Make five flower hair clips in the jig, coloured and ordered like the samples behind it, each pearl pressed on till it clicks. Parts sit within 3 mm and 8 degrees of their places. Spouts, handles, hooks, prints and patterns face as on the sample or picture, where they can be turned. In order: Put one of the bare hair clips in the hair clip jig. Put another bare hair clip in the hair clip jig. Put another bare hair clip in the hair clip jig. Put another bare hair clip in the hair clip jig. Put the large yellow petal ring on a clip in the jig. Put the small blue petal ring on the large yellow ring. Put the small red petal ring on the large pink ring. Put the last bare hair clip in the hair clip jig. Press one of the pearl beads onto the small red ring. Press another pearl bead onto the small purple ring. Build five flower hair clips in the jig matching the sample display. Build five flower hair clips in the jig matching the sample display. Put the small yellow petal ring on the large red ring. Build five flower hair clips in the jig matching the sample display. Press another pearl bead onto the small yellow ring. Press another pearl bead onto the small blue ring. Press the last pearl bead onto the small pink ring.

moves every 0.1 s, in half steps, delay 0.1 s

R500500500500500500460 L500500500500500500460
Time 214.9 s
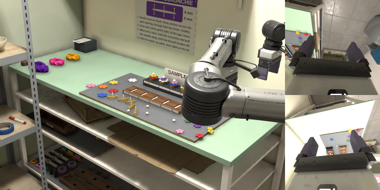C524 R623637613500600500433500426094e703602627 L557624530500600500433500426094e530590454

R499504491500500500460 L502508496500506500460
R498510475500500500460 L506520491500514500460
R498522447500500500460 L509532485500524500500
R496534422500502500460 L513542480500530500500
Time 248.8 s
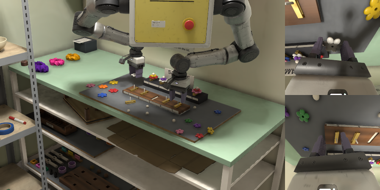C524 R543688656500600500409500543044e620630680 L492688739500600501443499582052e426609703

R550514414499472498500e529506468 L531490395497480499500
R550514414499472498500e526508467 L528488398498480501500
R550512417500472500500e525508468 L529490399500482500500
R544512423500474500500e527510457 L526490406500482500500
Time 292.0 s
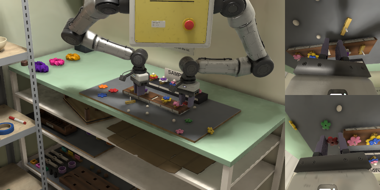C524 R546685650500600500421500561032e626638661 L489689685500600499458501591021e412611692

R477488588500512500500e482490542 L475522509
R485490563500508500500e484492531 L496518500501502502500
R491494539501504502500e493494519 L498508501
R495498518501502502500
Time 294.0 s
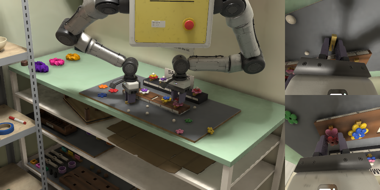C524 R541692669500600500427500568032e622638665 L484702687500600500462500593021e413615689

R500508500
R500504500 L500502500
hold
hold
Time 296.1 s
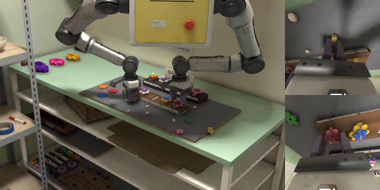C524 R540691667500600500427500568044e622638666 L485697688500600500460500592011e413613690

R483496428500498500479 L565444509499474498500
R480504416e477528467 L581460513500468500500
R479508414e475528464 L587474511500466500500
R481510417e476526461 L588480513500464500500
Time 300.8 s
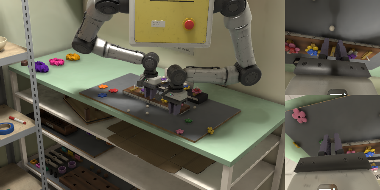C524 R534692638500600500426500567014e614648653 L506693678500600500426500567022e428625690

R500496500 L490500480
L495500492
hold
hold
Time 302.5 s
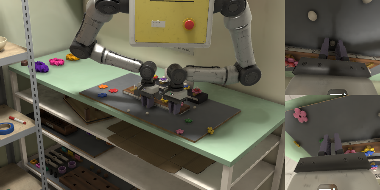C524 R534691638500600500426500567014e614648653 L505702675500600499426500568022e428630686

Le502498503
L499502503
hold
L500500500
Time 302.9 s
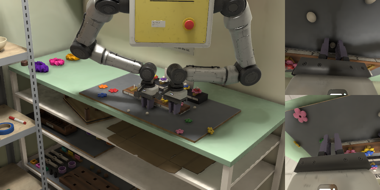C524 R534691638500600500426500567014e614648653 L505703675500600500426500568022e429629686

hold
hold
hold
hold
L500500500500500500478
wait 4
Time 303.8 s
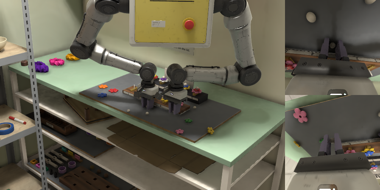C524 R534691638500600500426500567014e614648653 L505703675500600500426500567015e429629686

hold
R503498508 L500492500
R506494525 L499478503
R513488551 L498458515
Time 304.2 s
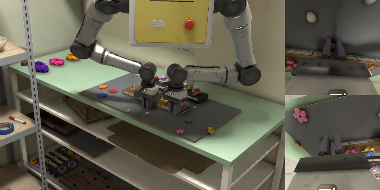C524 R534691640500600500426500567014e615647654 L505702675500600500426500567014e428629687

R519482580e525474543 L497438533
R523478597e528466553 L493436556
R523476601e527462551 L492452581
R521480586e523466540 L491468591
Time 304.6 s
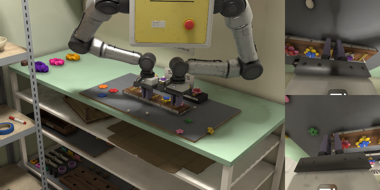C524 R538687657500600500426500567014e621640664 L504690684500600500426500568014e425620693

R514486557e514478526 L491476591
R509492530 L491482576
R503498512 L493488549
L497494525
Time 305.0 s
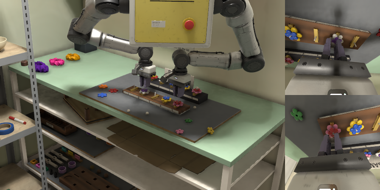C524 R541684669500600500426500567014e623637668 L502685702500600499426500567014e424614698

R500500500 L499498510
L500500504
L499500503
hold
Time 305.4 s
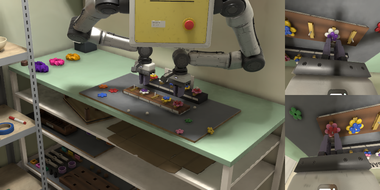C524 R541684669500600500426500567014e623637668 L501684705500600500426500567014e424613698

hold
hold
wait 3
L500514500e506502501
L502530499e508508497
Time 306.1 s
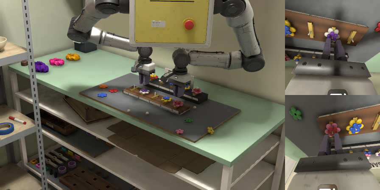C524 R541684669500600500426500567014e623637668 L501685705500600500426500567014e424613698

L502530499e507512496
L502524499e504510495
L500520500e504510495
L498516501e502506496
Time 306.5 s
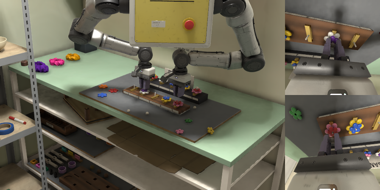C524 R541684669500600500426500567014e623637668 L502691704500600500426500567014e425616697

L500514500e503506498
R500502500 L499516498e503506498
R502516499 L499520498
R502528499 L498524497
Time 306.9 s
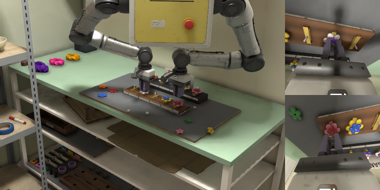C524 R541686669500600500426500567014e623637668 L501692705500600500426500568014e426616697

R501530497 L498530497
R501524497 L498530497500498500500
R502518499 L498530497
R503514498
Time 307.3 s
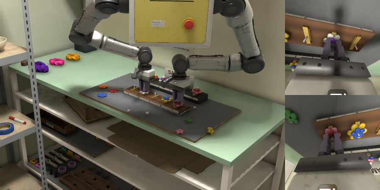C524 R541692669500600500426500567014e622638666 L501693705501600500426501567014e426617697

R503512498 L498522497
R503516498 L498514497
R503520498 L499506498
R503526498 L499498498
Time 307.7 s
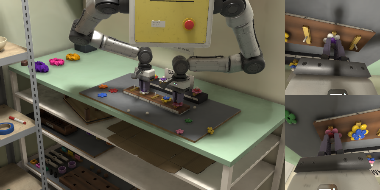C524 R541692669499600500426500567014e622638665 L501693705500600500426500567014e426617697

R505530497 L499496498
R505532497 L500494500
L500494500
Re500500500
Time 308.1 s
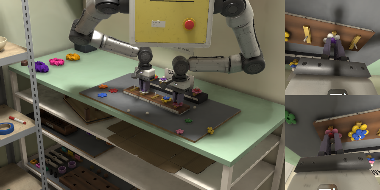C524 R541693669499600500426499567014e622638665 L502692705500600500426500567014e425616697

R503524498
R503514498
R503506498
R502500499
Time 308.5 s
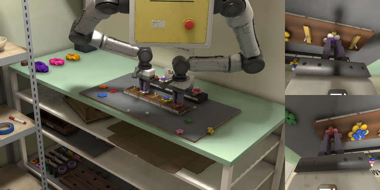C524 R541692669499600500426500567014e623638666 L502692705500600500426500567014e425616697

R502496499
R500494500
hold
hold
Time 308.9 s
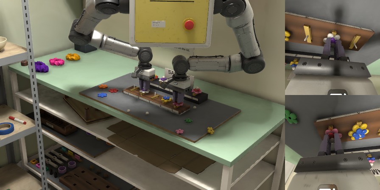C524 R541692669500600500426500567014e622638666 L502691705500600500426500567014e425616697

hold
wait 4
R500502500 L500504500
R500506500 L500508500
hold
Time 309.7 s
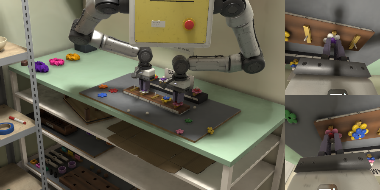C524 R541692669500600500426500567014e622638666 L502692705500600500426500567014e426616697

R500502500500500500511 L500502500500500500511
L500502500
hold
hold
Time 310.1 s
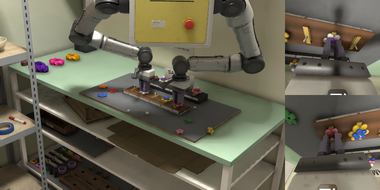C524 R541692669500600500426500567021e622638666 L502692705500600500426500567018e426617697

hold
hold
R500498500 L499498498
R502486499 L497488499
R500472500 L491474501
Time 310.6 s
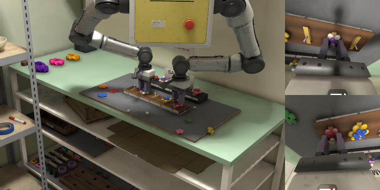C524 R541692669500600500426500567025e623638666 L501692704500600500426500567025e425616697

R500466500 L465468505500494500500
R498468501 L436472507500490500536
R497480499 L414490506500488500500e429468474
L405508507500486500500e429470466
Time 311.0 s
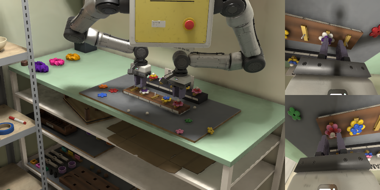C524 R541685669500600500426500567025e623637667 L492686705501600500422500563025e414610693

R500498500 L403516507500484500500
L403516507500484500500
R500500500 L403516507500486500500
L404516508500486500500
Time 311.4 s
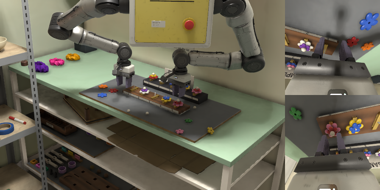C524 R541684669500600500426500567025e623637667 L470689707501600500416501554052e399605683

L407514509500486500500
L413514508500486500500e461470468
L437510504501490502500e475478478
L463506504501494502500
